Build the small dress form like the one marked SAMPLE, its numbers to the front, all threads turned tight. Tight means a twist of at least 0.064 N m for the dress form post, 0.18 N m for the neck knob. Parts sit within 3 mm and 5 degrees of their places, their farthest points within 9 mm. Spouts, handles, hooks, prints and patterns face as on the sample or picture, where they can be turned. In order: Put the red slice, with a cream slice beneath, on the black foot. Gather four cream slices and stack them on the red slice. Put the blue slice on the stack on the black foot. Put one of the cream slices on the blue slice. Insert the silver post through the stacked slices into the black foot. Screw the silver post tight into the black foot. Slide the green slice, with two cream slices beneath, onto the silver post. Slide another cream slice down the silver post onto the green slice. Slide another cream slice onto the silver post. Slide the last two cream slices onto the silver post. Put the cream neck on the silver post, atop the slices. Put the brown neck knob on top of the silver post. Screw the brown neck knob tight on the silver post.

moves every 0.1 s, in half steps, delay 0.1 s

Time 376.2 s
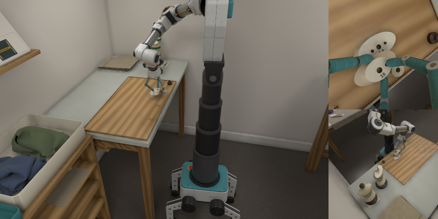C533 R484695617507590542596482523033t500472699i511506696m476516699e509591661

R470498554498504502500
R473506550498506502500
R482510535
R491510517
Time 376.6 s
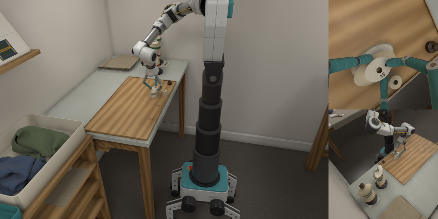C533 R479696625507591541596483520033t500472699i511506696m476516699e513588664

R498510504500500502500
R502508500
R502508498
R502508498
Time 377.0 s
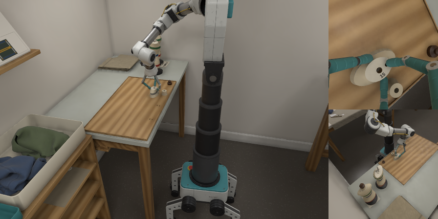C533 R478698626507591541597484520033t500472699i511506696m476516699e513589664

R500508498
R502508498
R502506498
hold
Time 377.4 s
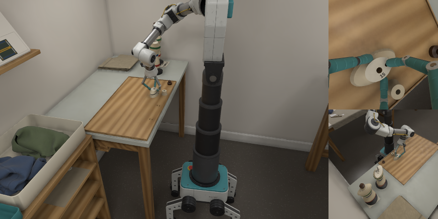C533 R478699627507591541597484520033t500472699i511506696m476516699e513590663

hold
hold
R502504498t500513497i498499499m512483494
R502510498t500514497i497498499m514482494
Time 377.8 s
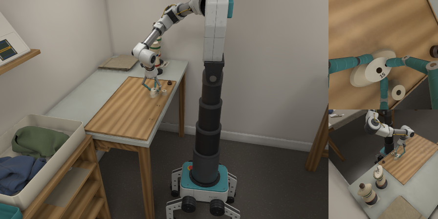C533 R478700627507591541597484520033t500472699i511506696m476516699e513590663

R502514498
R502518498t500513497i497499499m514481494
R502516498
Ri499501500m513479494
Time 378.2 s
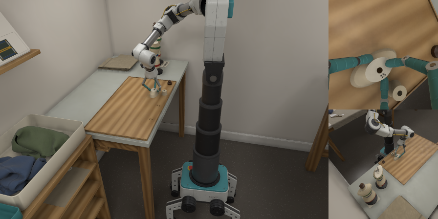C533 R478701626507591541597484520032t500472699i509505695m477517699e513591663

R502512500
hold
Rt500514497i498499500m516487496
hold
R504508500t500507498i499499500m508493498
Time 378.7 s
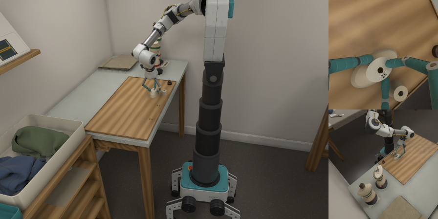C533 R478701626507591541597484520032t500474699i509507694m478519699e513591663

R504502500t500499500i500499500m499498500
R506500500t500498500m498498500
R504498500t500498500i502500500m498499500
Rt500498500i503501501m498500500
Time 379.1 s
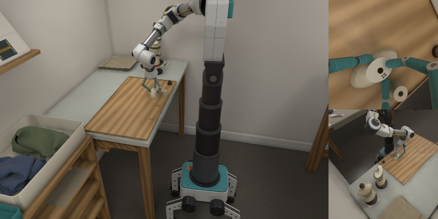C533 R478701626507591541597484520034t500471699i509506694m476519699e513591663

Rt500498500i504502501m498500500
Rt500491500i516509503m491502500
Ri523513504m490501500
Rt500495501i517509504m494500501
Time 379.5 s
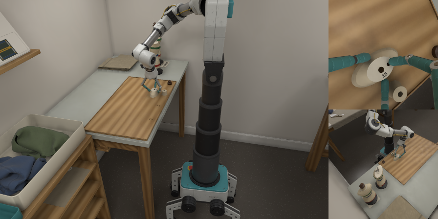C533 R478701627507591541597484520056t500463699i524514697m468521699e513591663

Rt500500501i507504502m499499501
R502500498m502498501
R502502502502496498500
R502504502t500505500i496498501m504497500
R502502502t500511500i491495501m508495500
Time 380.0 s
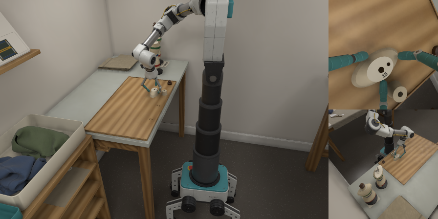C533 R478702627507591541596483521061t500463700i532518699m468519700e513591663

Rt500512500i490494500m511494500
Rt500504499i495497498m507495498
Rt500509496i489494495m516488494
Rt500517494i482490493m523482491
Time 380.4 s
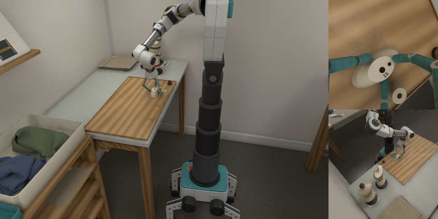C533 R478702627507591542596483522046t500469700i522513699m474518700e513591663

Rt500519494m520482492
Rt500517496i487492496
Rm518481493
Rm516480493
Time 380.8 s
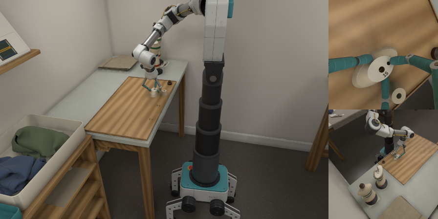C533 R478702627507590542596483522038t500471698i517510697m477518698e513591663

Rm516479493
hold
Rm515478493
R502498498
R502494498i489494496m515477493
R502480498
R502462498t500517496i497499500m516477493
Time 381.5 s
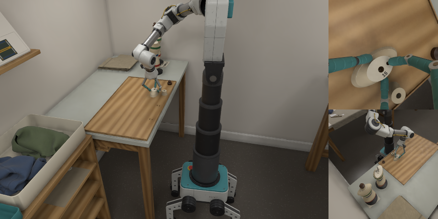C533 R478701627507591542596483522032t500471698i509505694m477516698e513590663

R502434506500498500500i497498499m515478493
R505410522500494500500e526444534
R507394546500490500500
R511388569500486500500i500500501m515477493
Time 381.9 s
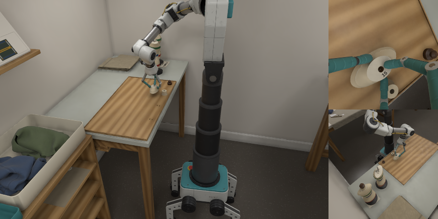C533 R478691629506591542596483524030t500471698i506504693m476516698e516583668

R512388585500484500500
R512390591502482500500
R512390593502482500500i498499499m516478493
R512390593502482500500
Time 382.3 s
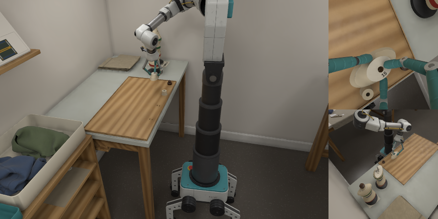C533 R480675641502591542594483531031t500471698i506504694m475515699e528573675

R512390595500480500500
R512390595500480500500i500501500
R512390595502480500500
R512390593502482500500
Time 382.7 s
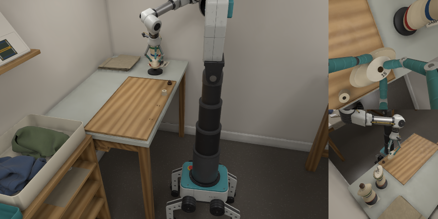C533 R481658658498591542590483541030t500471698i505504693m475515699e547563681

R512390593502482500500i499499499
R512390595502482500500
R512390595502480500500
R512390595500480500500
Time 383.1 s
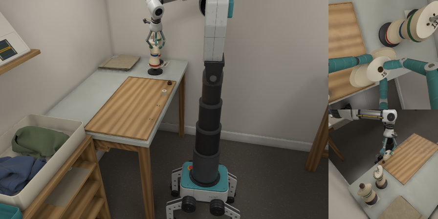C533 R482638675493591542584483552030t500471698i505503692m475515699e569557682

R513400603500480500500
R516416613500478500500e577498487
R516440625502476500500e569502487
R517466633502474500500e561506486
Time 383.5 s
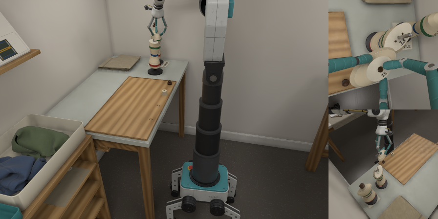C533 R484623693488591540577483561030t500471698i505503692m475515699e581556680

R516488627502474500500e547504487
R513500611502476500500e537504490
R511504579
R507502544502490502500
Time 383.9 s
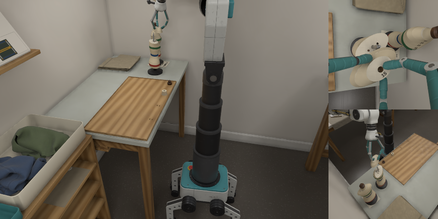C533 R485621713483591538568483571030t500471698i505503692m475515699e587556678

R503498516
hold
hold
hold
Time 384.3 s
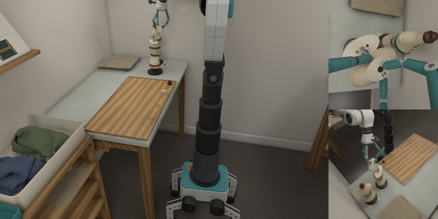C533 R486621717481590538566483573030t500471698i505503692m475515699e588556678

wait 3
R502496494
hold
hold
Rm516477492
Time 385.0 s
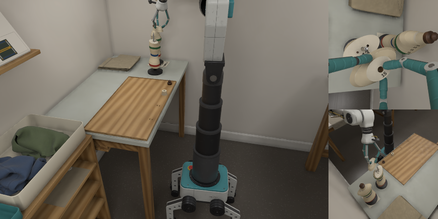C533 R486621717481590538566483573030t500471698i505503692m475515699e588556678

hold
hold
R473494492504500500500
R447492487506500498500
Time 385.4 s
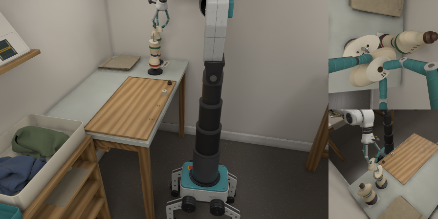C533 R485621717481590539566483573030t500471698i505503692m475515699e588556678

R437498484506498498500
R445510488506498498500
R469518490
R489520493
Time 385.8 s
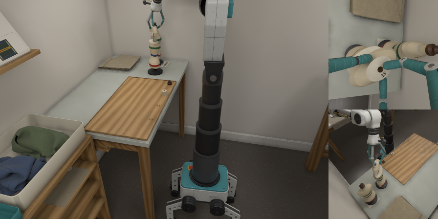C533 R476623716482589541565479573030t500471698i505503692m475515699e578556680

R498518494
R502518496
R502520498
R502520498
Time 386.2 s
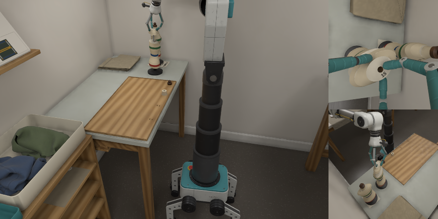C533 R475626715482589541565479573030t500471698i505503692m475515699e578556681

R502520498
R502520496
R502520496
R502522496
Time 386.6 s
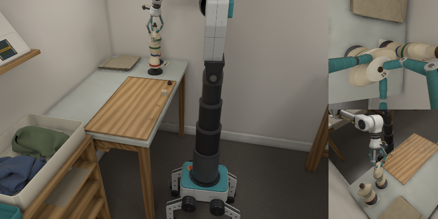C533 R475630715482589541565479573030t500471698i505503692m475515699e577556681

R502528496
R502538496
R502538496
R500532498
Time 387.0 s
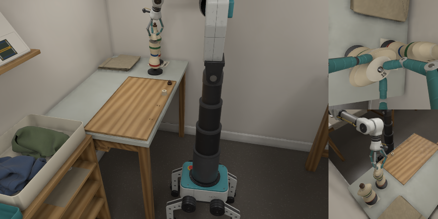C533 R475636715482589541565479573030t500471698i505503692m475515699e577556681

R502524498
R502518496
hold
hold
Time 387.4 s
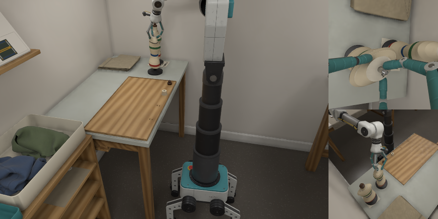C533 R475640715482589541565479573030t500471698i505503692m475515699e576557681

Rt500516496
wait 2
R502504496
R502510496
R502514496
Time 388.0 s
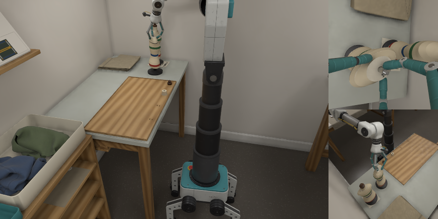C533 R475640715482589541565479573030t500471698i505503692m475515699e576557681

R502518498t500515497i501501501m516476492
hold
R502514498
hold
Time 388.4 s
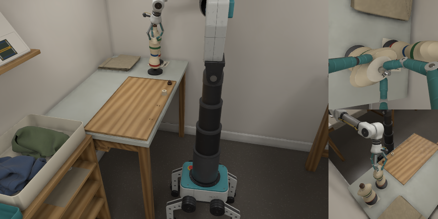C533 R475641715481589542565479573030t500471698i505504692m475516699e576557681

hold
R502504500t500511498i500500501m512482495
R502498500t500504499m504493498
Rt500499500i501500500m499500500
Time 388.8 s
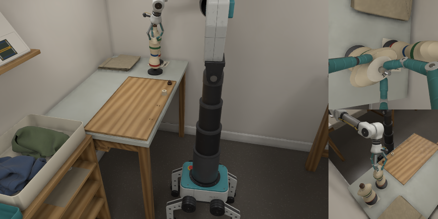C533 R475641715482589542565479573031t500471698i505504692m475516699e576557681

R502498498t500499500i501501500m499501500
Rt500498500i502501500m499501500
Rt500498500i503502500m498500500
Rt500494500i508505502m495502500
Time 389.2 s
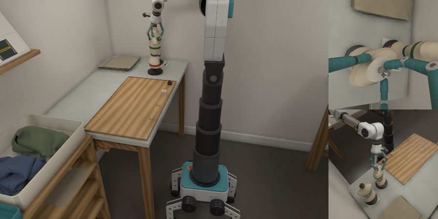C533 R475641715482589541565479573036t500468698i507505692m473518699e576557681

Rt500490501i519511505m492503501
Rt500493501i520511506m494502501
Rt500498501i516508504m498500500
Rt500502500i508504502m501499500
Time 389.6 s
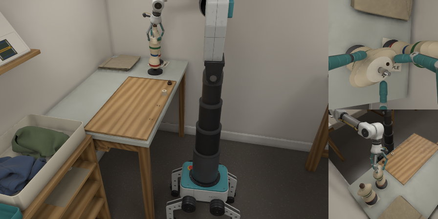C533 R475641715482589541565479573062t500460699i528517698m466520700e576557681

Rt500502500i504502501
hold
hold
R502464498i501501500
R502430496
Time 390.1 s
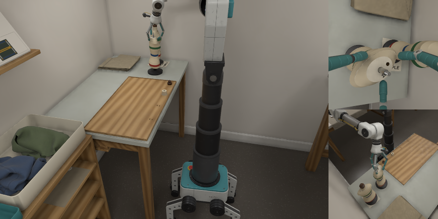C533 R475640715482589541565479573063t500462699i532519699m467519699e576557681

R502392496
R503376486498498500500t500502500i498498500m502499500
R511398451494492496500t500505500i496497500m504498500e518502497
R520436408489484493500m504497500e522502497
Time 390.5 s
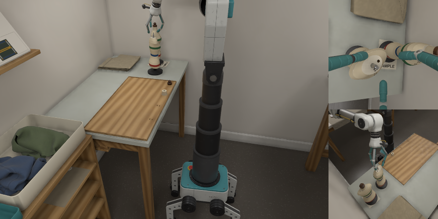C533 R475625714481589541565480574061t500463699i532518699m468519699e578556681

R528470376485478491500t500504500i496498500m504498500e526504496
R529490362483474491500t500509498i489494497m511493497e524502496
R531514360481474489500t500502500i499499500m501499500e520502497
R527536364481474489500e512502497
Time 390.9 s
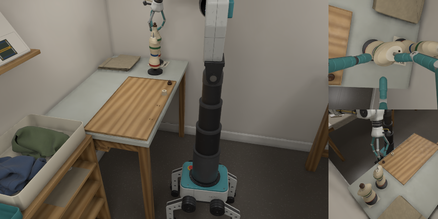C533 R479620695481593532554483582041t500472698i523513698m477513698e581556680

R524562374483476489500e502502500
R520582384485478489500e494502502
R517598395485480489500e486502505
R516606403487480489500e478504505
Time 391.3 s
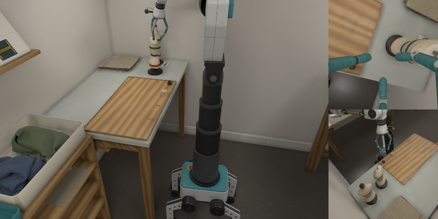C533 R483633672484597520540488591050t500469699i527515699m473515699e581556680

R516612407487482491500
R516614407489482491500
R518614407489482491500
R518612405489482491500
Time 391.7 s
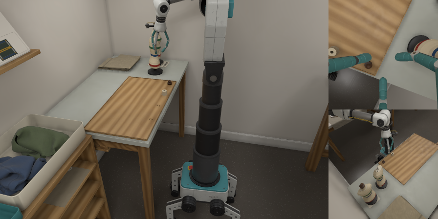C533 R486652657488598513530492595050t500469699i527515699m473515699e573558681

R520610404489482491500
R522610402489482491500
R524610402491482491500
R524608402491484491500e416534498
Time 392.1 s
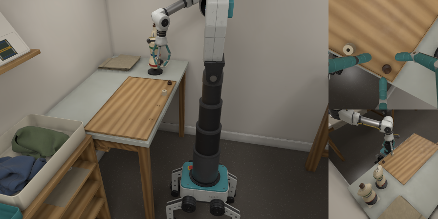C533 R489671641493600506520495598050t500469699i527515699m473515699e561562682

R526608402491484491500
R526604404491484491500
R523596420493486490500
R516584441495490492500
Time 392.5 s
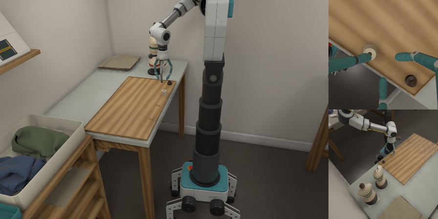C533 R493688626498600501511499599050t500469699i527515699m473515699e546569680

R512556463498494496500
hold
R503508492
hold
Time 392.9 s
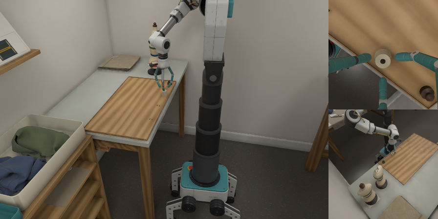C533 R495696622500600500508500600050t500469699i527515699m473515699e541573679

hold
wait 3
R502498500
hold
hold
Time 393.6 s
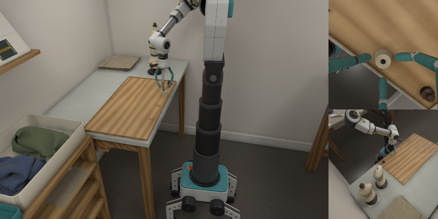C533 R495696622500600500508500600050t500469699i527515699m473515699e541573679

hold
R502512498
R504528498
R504538498
R504538496
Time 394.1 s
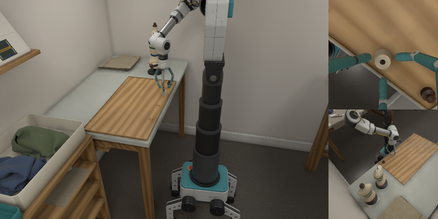C533 R495699622500600500508500600050t500469699i527515699m473515699e540575678

R504536496e484510495
R504532496
R500522498
hold
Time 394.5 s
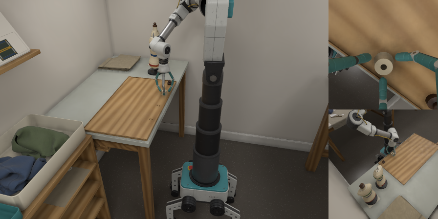C533 R495705622500600500508500600050t500469699i527515699m473515699e537577677

hold
Rt500502500i498499500m503499500
Rt500508500i493496500m507496500
Rt500511500i490495500m510494500
